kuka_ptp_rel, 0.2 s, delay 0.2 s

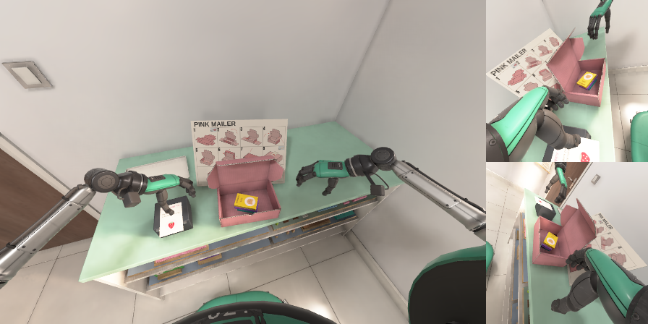R joints -3 62 -2 102 101 -61 -62, 416 -312 152, 8 15 -99, 46 87 17, 81, tips 16 -1 125, 21 95 125, 4 94 126, -13 95 122, -28 96 107. L joints 16 50 -24 114 73 -63 -13, 412 144 161, -13 -21 -97, -67 74 -7, 66, tips 15 -6 124, 21 -88 125, 4 -87 125, -13 -88 122, -27 -90 109. Torso joints 328. Base. Head -8 42. Camera 104 -12 628, 70 -10 -70, -14 -99 1

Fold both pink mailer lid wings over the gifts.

R: PTP_REL {A1 11.95, A2 -4.89, A3 -6.08, A4 -8.11, A5 -0.54, A6 -5.28, A7 5.09}
R: GRIP(53.8)
R: SET_thumb({thumb_x 0.5, thumb_y 5.9, thumb_z 0.1})
R: SET_index({index_x 0.0, index_y -4.5, index_z -0.1})
R: SET_middle({middle_x 0.0, middle_y -6.7, middle_z 0.0})
R: SET_ring({ring_x 0.0, ring_y -6.9, ring_z 0.0})
R: SET_little({little_x 0.1, little_y -6.1, little_z 0.3})
L: PTP_REL {A1 4.71, A2 -4.19, A3 -0.64, A4 -6.51, A5 2.67, A6 -1.11, A7 -2.65}
L: GRIP(39.8)
L: SET_thumb({thumb_x 0.0, thumb_y -4.9, thumb_z 0.1})
L: SET_index({index_x 0.0, index_y 4.1, index_z 0.0})
L: SET_middle({middle_x 0.0, middle_y 3.9, middle_z 0.0})
L: SET_ring({ring_x 0.0, ring_y 3.7, ring_z 0.0})
L: SET_little({little_x 0.0, little_y 3.0, little_z 0.0})
